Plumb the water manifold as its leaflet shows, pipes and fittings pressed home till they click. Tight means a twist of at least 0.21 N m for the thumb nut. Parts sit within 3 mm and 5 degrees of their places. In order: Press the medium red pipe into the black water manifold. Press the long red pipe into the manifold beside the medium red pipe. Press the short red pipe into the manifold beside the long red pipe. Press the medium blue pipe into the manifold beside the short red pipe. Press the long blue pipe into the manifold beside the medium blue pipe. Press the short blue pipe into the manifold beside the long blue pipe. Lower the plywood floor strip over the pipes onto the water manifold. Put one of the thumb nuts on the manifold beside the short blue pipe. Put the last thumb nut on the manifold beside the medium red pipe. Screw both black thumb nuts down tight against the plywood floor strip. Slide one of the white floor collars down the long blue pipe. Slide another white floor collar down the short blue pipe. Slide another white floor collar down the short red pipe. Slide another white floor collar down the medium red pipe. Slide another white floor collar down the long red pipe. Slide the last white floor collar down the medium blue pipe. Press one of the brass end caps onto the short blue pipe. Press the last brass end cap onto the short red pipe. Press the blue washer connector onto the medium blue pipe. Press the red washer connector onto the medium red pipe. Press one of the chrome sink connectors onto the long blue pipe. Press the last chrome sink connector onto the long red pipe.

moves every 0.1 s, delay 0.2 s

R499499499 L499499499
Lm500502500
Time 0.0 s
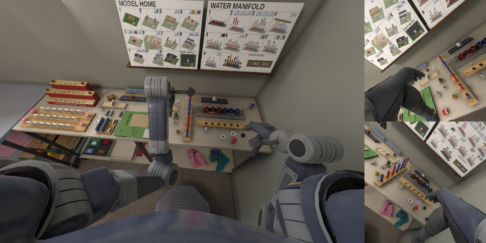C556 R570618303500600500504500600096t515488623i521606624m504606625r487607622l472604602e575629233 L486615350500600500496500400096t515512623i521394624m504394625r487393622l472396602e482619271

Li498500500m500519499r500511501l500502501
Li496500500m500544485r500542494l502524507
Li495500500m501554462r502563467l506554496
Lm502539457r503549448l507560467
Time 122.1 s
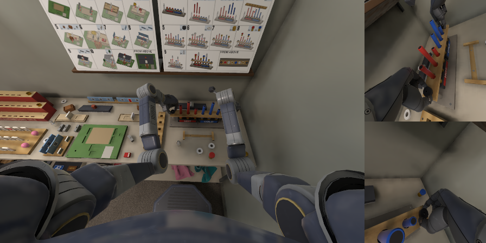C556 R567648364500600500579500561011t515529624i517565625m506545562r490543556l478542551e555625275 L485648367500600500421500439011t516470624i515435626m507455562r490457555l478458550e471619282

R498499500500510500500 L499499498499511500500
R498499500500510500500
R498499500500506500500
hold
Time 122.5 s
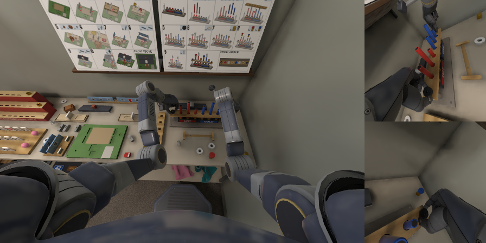C556 R567648364500600500587500550011t517530624i515565625m506545562r490543556l478542551e554623278 L485648367500600500413500451011t516470624i515435626m507454562r490457555l478458550e470617285

hold
Rt503516495i503484495 Lt498484495i503518494
Rt499500500i500499500 Lt501500500i500501500
Rt500499500i500501500 Lt500502500i500499500
Rt501497500i500502500 L499499499t499503500i500498500
R499499499t501497500i500503500 Lt499503500i500498500
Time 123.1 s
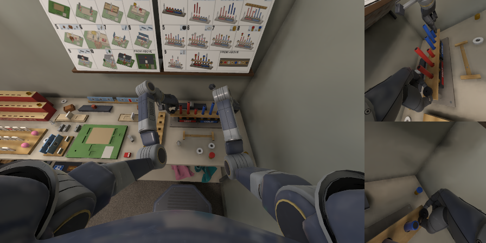C556 R567648365501600500588500547013t516528624i515567625m506545562r490543556l478542551e554623278 L485647367500600500413500451013t517472624i515433626m507455562r490457555l478458550e470617285

Rt500494500i500505500m500499503r500499502l500499501 Lt499506500i500495500m500501503r500501502l500501501
R500499499t499495500m500499506r500496504l501498505 Lm500502507r501504504l501503503
Ri501501500r500499505l500499504 Li500498499m500502507r500501505l500501504
Rt499498500m500500506r500499503l501498504 Lt499501500m500501507r500501503l501501506
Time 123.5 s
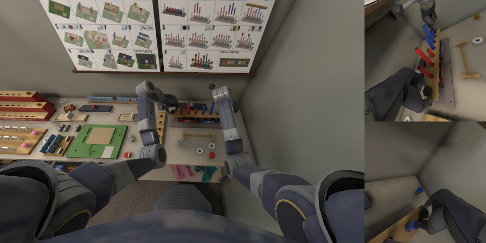C556 R567648365500600500588500547020t516524624i515572625m506545564r490542557l478541551e554623278 L485647367500600499412500452019t516476624i515428626m507455564r490458557l478459551e471617285

Ri500499500m500500505r500500502l501499504 Lr500499504
Rm500499505r500500502l501499504 Lm499499503r500500504l501501504
Rm500500502r500500502 Ll500500502
Rm500500502r500500502 Lm500500501r500500502
